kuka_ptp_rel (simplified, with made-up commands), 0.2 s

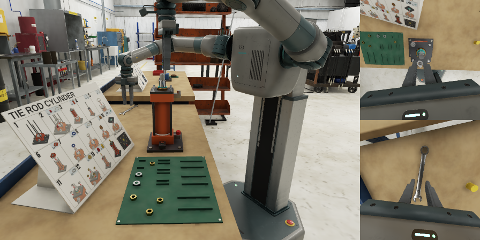R joints 109 82 -124 95 -89 74 -29, 483 -627 45, 0 0 -100, -66 76 0, 34. L joints 114 6 -89 94 -67 92 -112, 509 -82 324, 1 0 -100, -34 -94 -1, 19. Torso joints 636. Base. Camera 962 745 430, -50 -80 -33, -85 53 1

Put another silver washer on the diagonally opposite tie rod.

R: PTP_REL {A1 0.01, A2 -0.05, A3 0.00, A4 0.05, A5 -0.03, A6 0.02, A7 0.10}
L: PTP_REL {A1 -1.70, A2 -1.16, A3 -1.05, A4 2.82, A5 -1.84, A6 -2.44, A7 3.29}
L: GRIP(0.2)
